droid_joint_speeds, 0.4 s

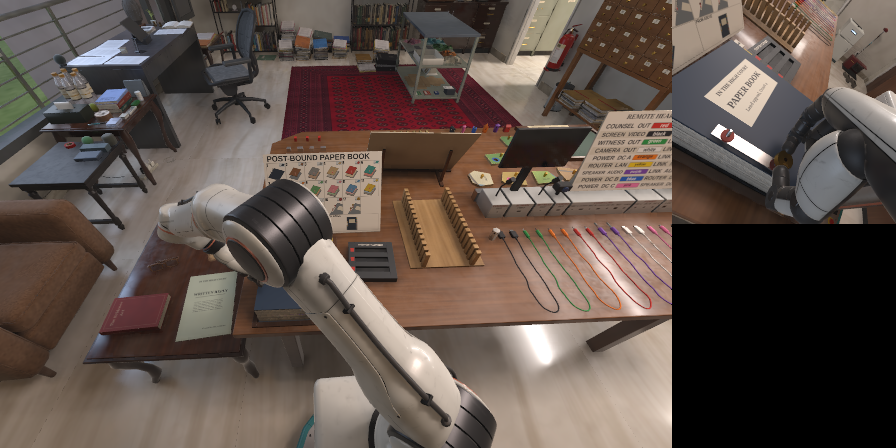R joints -49 42 84 -54 102 118, 487 333 89, 0 0 -100, -4 -100 0, 8, tips 25 45 154, 25 85 155, 9 64 89, -14 61 79, -31 60 72. Torso joints 504. Base. Camera 21 152 802, 68 -5 -73, -8 -100 0

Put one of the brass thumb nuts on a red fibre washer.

[0.00, 0.03, 0.00, 0.02, -0.04, 0.03, 1.00, -0.002, -0.004, 0.001, 0.000, 0.007, 0.004, 0.000, 0.000, 0.000, 0.000, 0.000, 0.000, 0.000, 0.000, 0.000, 0.000, 0.000, 0.000, 0.000]
